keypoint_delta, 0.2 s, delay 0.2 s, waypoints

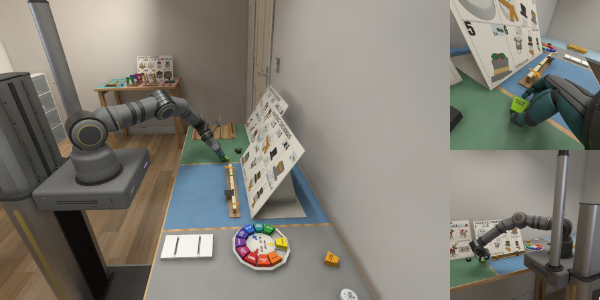R -16 584 1023, 50 86 10, 18 1 -98, 24, tips 13 14 105, 13 64 105, 5 37 62. Base. Camera 1386, -1 47 88, 100 2 0

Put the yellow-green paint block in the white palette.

R502504501501500490498499509t500506500i500492500m500500500 B500500500
